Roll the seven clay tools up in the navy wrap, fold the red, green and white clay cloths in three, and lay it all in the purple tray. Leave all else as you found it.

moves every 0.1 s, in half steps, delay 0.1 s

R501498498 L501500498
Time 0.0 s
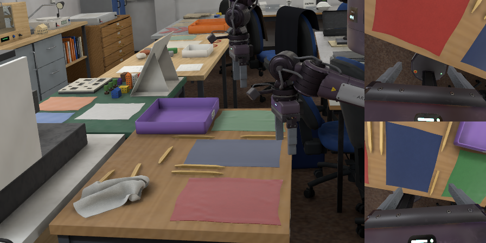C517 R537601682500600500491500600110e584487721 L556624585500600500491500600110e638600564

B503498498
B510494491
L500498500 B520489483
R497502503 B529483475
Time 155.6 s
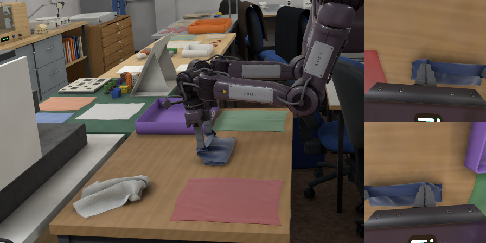C517 R509643686510599498520500598002e593596695 L501643649510599498521500598002e575596608

hold
R500500500 L500500498
R498500500
R496502501 L496502499
R492504502 L490504502
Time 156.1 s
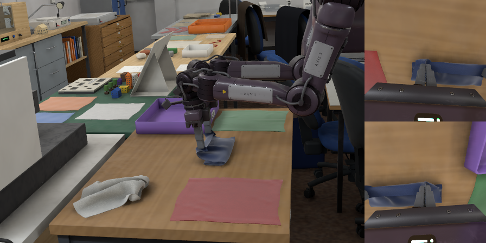C517 R508644686510599498520500598002e593596695 L501644648510599498521500598002e575596608

R488506502 L486506503
R487510505 L486508501
R491512504500500500500 L490512500500498502500
R494514501 L494514501
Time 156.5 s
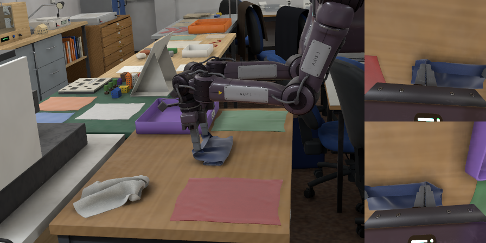C517 R505646687510599498520500598002e590595695 L498646649510599498520500598002e572595608

R498514500 L498514500
R500512500 L500512500
R500506500 L500506500
R500502500 L500502500
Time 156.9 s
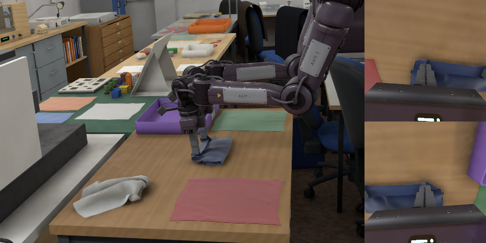C517 R505649687510599498520500598002e589595696 L497649649510599498520500598002e571595608

R502500500
hold
hold
hold
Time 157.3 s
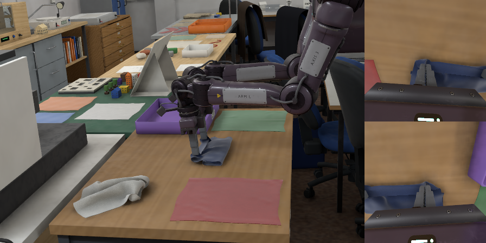C517 R504649687510599498520500598002e589595696 L497649649510599498520500598002e571595608

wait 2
R502498500500500500515 L502498500500500500514
R502498500500500500505 L502498498500500500505
R502498502500500500507 L502498498500500500506
L502500498
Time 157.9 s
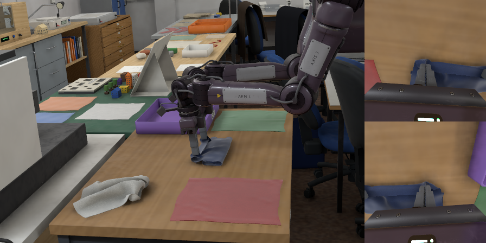C517 R505649687510599498520500598002e589595696 L497649649510599498520500598008e571595608

R501498504500500500496 L501500496500500500497
R501498506 L499498494
R501498506500500500515 L499498494500502500505
R501498506 L499498494
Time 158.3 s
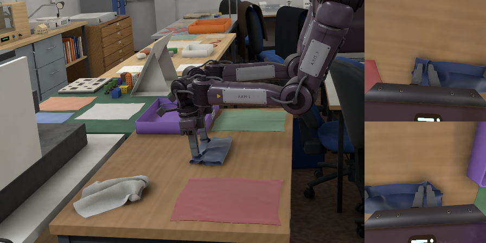C517 R504649688511599498520500598012e589595696 L496649648510599498520500598013e571595608

R501494506500500502511 L499494494500500500512
R501490504 L499490496500500502500
R501486504501500504500 L500484498501500504500
R499478504501500506500 L499478496501500504500
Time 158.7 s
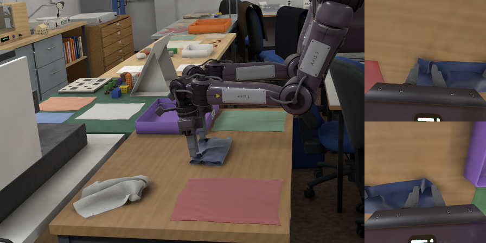C517 R504648689510600498520500598030e590595697 L495648647509600498520500598030e571595607

R498476502501500506500 L497476496501500504500
R500480500 L498480498501500504500
R500486500500500502500 L500486500501500504500
R500492500 L502492500
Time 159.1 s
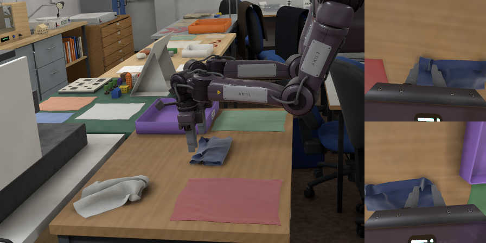C517 R504643690506600498520500598030e590595697 L494643647506600499520500598030e572595607

R502496500 L502496500
hold
R502498500
L502498500
hold
R502498500500500502479 L504498499500500502479
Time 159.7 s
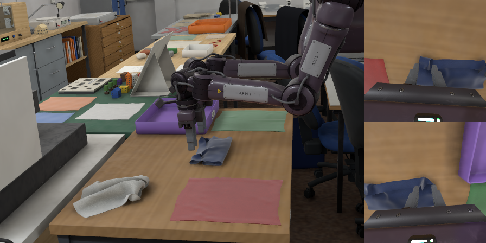C517 R503643690506600499520500598030e590595697 L494643647506600499520500598030e572595607

R504498499501498504500 L504498499501500504500
R507500496502498508500 L510500498502500508500
R509500494503500516500 L518498498503500516500
R512498491505502523500 L526500497504500522500
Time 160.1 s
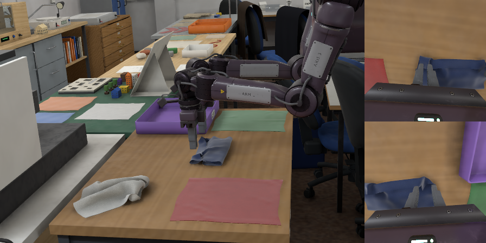C517 R504643689499600500520500598017e594597698 L496643647499600500520500598008e576597604

R518498488506500529500 L530500496506500527500
R520498486507500531500 L534500497507500531500
R517500484506500529500 L534500497507500531500
R512504487505500525500 L526506499506500527500
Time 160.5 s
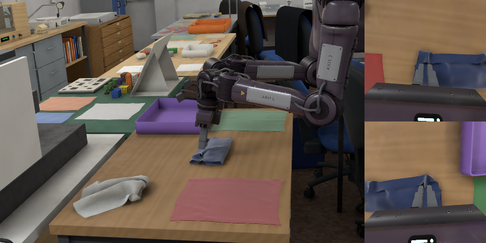C517 R508643686477597505520500598007e607600708 L503643646477597504520501598008e586600588

R508512490504498522500 L518510500504500520500
R503518493501498514500 L512516500504500511500
R500522498499500506500 L504520501503500505500
R496524501 L498522500500500502500
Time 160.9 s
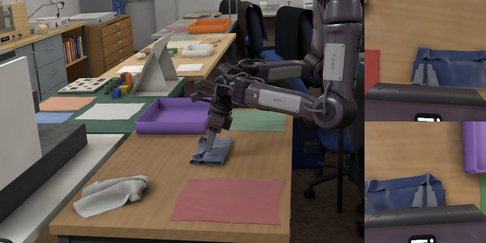C517 R508646685466594507520500598007e610599716 L506646646467594507520500598008e587599578

R492522502 L494518501
R490516502 L488512502
R486508503 L483506506
R482502504 L479502506
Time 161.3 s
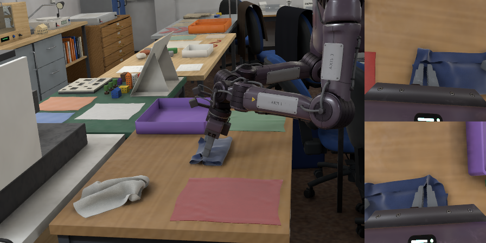C517 R506650685466594507520500598007e608599717 L503650647466594507520500598008e585599578

R480498504 L475500505
R478496504500500498500 L472498504500500498500
R478498504499500496500 L475498505499500496500
R479500506499500494500 L475502505499500494500
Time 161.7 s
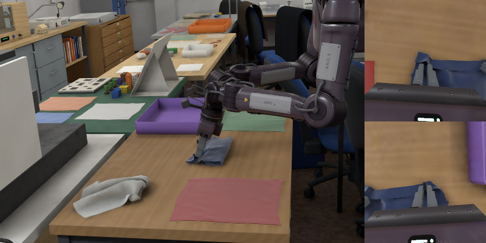C517 R501650686468594506520500598007e604598714 L497650648468595506520500598008e581599583

R481502506498500492500 L475504505498500492500
R481502506498500490500 L477504505498500490500
R483504506498500490500 L477504505498500490500
R481504506498500490500 L477504505498500492500
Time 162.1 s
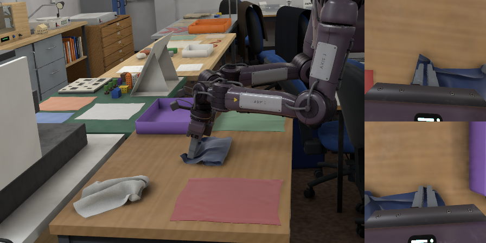C517 R496651687473596505520500598007e599598710 L491651649474596505520500598008e578599590

R481502506498500492500 L477504505498500492500
R481498508499500494500 L476500503498500492500
R486494509499500494500 L478494501499500494500
R490484510498500492500 L484484501499500494500
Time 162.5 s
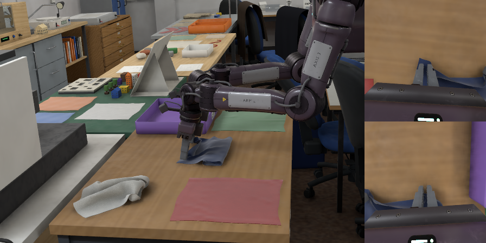C517 R491652690480598504520500598007e591596706 L485652650480598504520500598008e571596597

R493474508498500490500 L489474498498500490500
R497468505498500488500 L493468497498500488500
R501470504498500488500 L496470499498500488500
R503476504500500490500 L498476500498500490500
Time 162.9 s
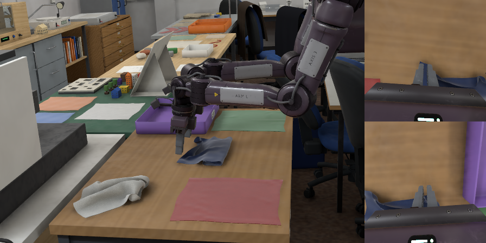C517 R490646691488599502520501598007e586594702 L483646650489599503520500598008e567594603

R502486502 L500484498
R502492502500500498500
hold
R502498500
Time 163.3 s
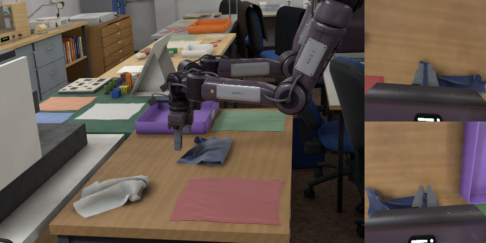C517 R490644691491600501520500598007e585593701 L483644650491600502520500598008e567594604

hold
hold
R504498499500500502533 L504498497500500500532
R509498496501500504500 L503496493
R520498490502500508500 L505496483
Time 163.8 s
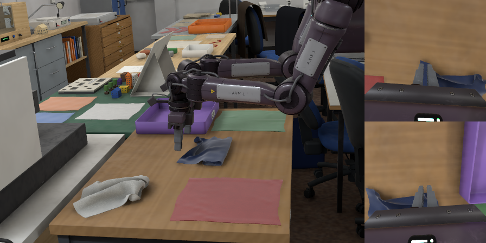C517 R491644691490599502520500598007e586594701 L483644649491600502520500598008e567594604

R529496484502500512500 L506496472
R540496477503502516500 L508494461
R545496472504502520500 L509492453
R547496472504500520500 L510492451
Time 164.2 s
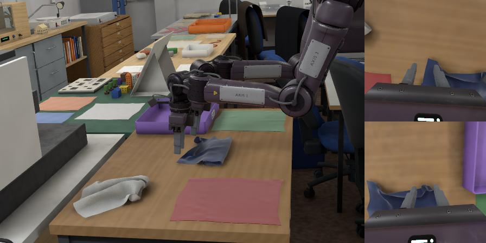C517 R499643686478597504521500598040e598598706 L484643641491600502520500598040e571596602

R546498474504500518500 L508492451498500498500
R536506478503500514500 L508494449
R525514485502500510500 L508494449
R512520491501500506500 L508492451
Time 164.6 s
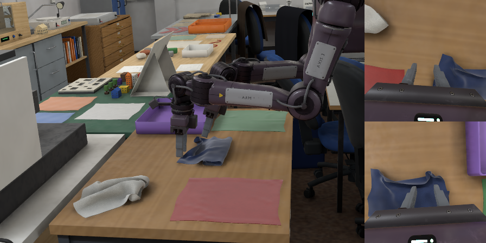C517 R506645681468594507521500598040e607599715 L486642630491600501520500598040e574597599

R504524497 L508492451
R496524501 L508494451
R493522504 L508494451
R491518504 L508494460
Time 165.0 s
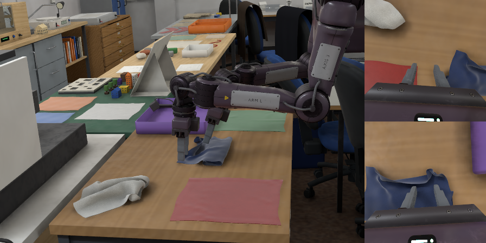C517 R506650681467594507521500598040e606598717 L487641620492600501520500598040e577598598

R487512505 L506494468
R484508510500500498500 L504496481
R480504512497500495500 L504498491
R479502515496500491500
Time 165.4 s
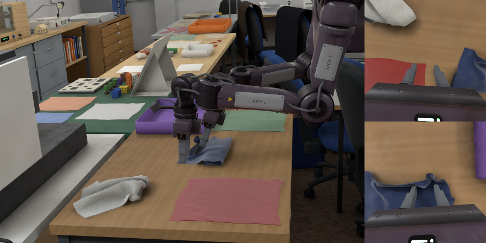C517 R502653683469595506521500598040e603598714 L488640614492600501520500598040e580599598

R479500515498500490500
R480500514500500490500 L502498500
R481500516498500490500
R481500516498500490500
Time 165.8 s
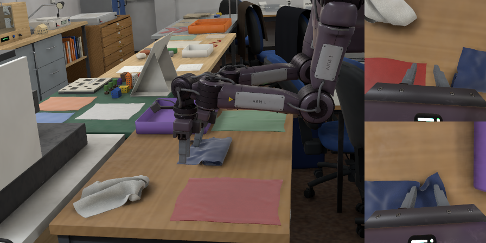C517 R497653687477597505520500598040e597597708 L488640614492600501520500598040e580599598

R481500518498500490500
R480498521498500492500
R482496520498500492500
R484494520498500492500
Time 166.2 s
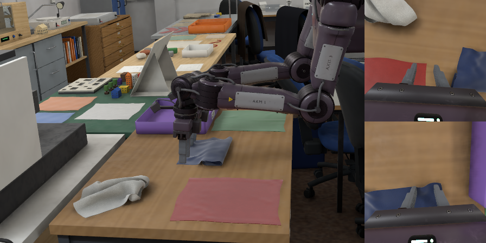C517 R492653691484599503520500598040e590595705 L488640614492600501520500598040e580599598

R487488515499500494500
R492476512499500494500
R496468509499500494500
R497466505499500494500
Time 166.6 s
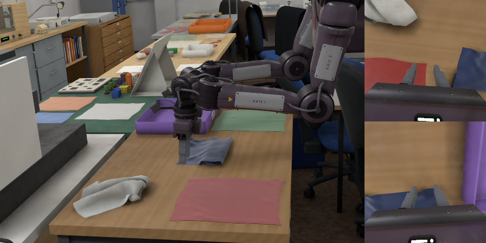C517 R489649694488599502520500598040e585593704 L488640614492600501520500598040e580599598

R501470504499500494500
R500480502
R500488502
hold
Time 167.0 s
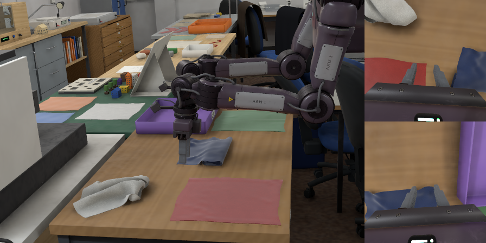C517 R489644694491600501520500598040e584592702 L488640614492600501520500598040e580599598

hold
hold
R504498499500502500540
R506498499500504500540
R511496494500512498540
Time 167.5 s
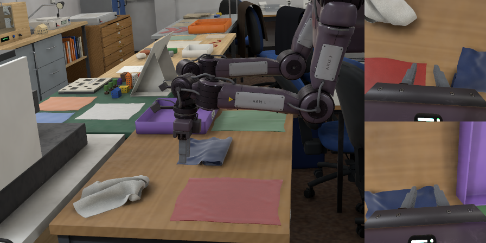C517 R489644694491600502522500598044e584592702 L488640614492600501520500598040e580599598

R514492491498520498540
R520490488497526496537
R524490487497530496500
R523490485497532496500
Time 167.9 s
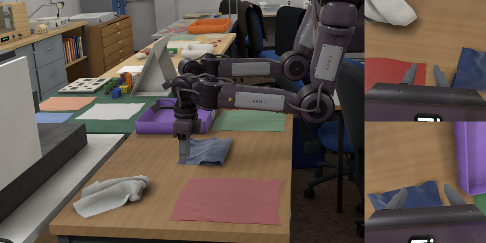C517 R493643691494600501540501592096e586594700 L488640614492600501520500598040e580599598

R523490485497534496500
R525490485497534496500
R523488485497532496500
R523490485499532494500
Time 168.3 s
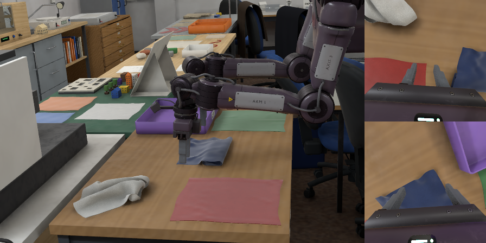C517 R498640688497600500562502578096e590595699 L488640614492600501520500598040e580599598

R523490485499534496500
R523492483499534496500
R523494483499532496500
R522496479500532498500
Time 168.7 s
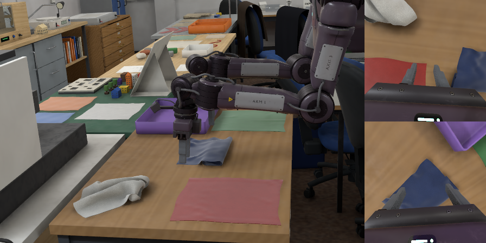C517 R502639685500600500578500562096e591596698 L488640614492600501520500598040e580599598

R522500477500534500500
R519500476500534500500
R519502474500532500500
R519502474500532500500
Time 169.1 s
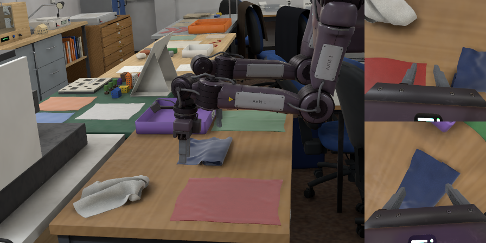C517 R507639678500600500593500537096e594597698 L488640614492600501520500598040e580599598

R519502476500534500500
R519500476500534500500
R519500476500532500500
R519502476500532500500
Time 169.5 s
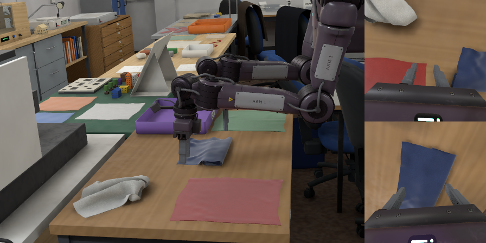C517 R510640673500600500599500512096e596597699 L488640614492600501520500598040e580599598

R521502475500534500500
R519502476500532500500
R518504478500530500500
R515512483500522500500
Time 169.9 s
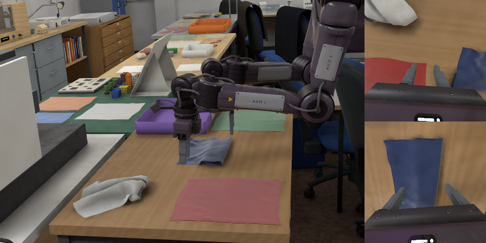C517 R514640668500600500600500490096e597598699 L488640614492600501520500598040e580599598

R510518490500514500500
R505524495500508500500
R504530497
R504532499
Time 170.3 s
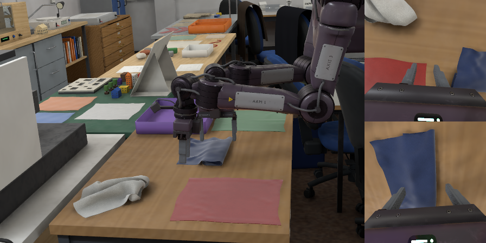C517 R515646666501600500598499480096e598598698 L488640614492600501520500598040e580599598

R502532502
R502528502
R502522502
R500512502
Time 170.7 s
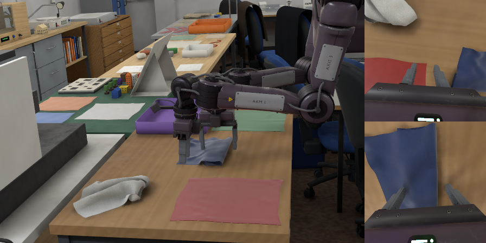C517 R516653666501600500598499480096e599598696 L488640614492600501520500598040e580599598

R502504502
R502500500
hold
hold
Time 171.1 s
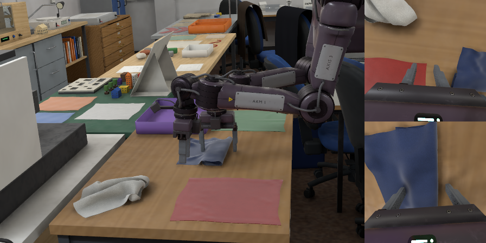C517 R515653666500600500598500480096e600598696 L488640614492600501520500598040e580599598

hold
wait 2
R503498504
hold
hold
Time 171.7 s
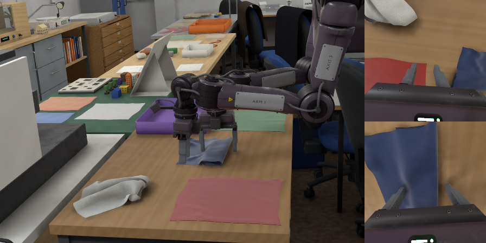C517 R516653666500600500598500480096e600598696 L488640614492600501520500598040e580599598

hold
R502498500500500500496
hold
hold
hold
